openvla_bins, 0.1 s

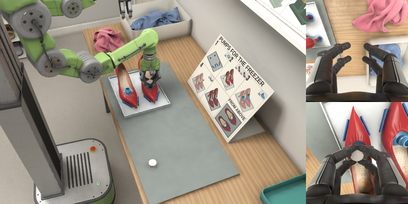R -13 -100 1433, 1 69 72, -99 11 -10, 0, tips 20 -6 145, 18 9 146, -18 8 145, -18 -9 145. L -142 -459 1528, 0 69 72, -23 -70 68, 29, tips 18 22 147, 18 -22 147, -18 -22 147, -18 22 146. Base. Camera 1041, 0 -69 -72

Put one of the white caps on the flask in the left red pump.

128 128 129 127 156 159 0 128 128 128 128 128 128 128 128 128 128 128 128 128 128 128 128 128 128 59 128 128 128 128 128 128 128 128 128 128 128 128 128 128 128
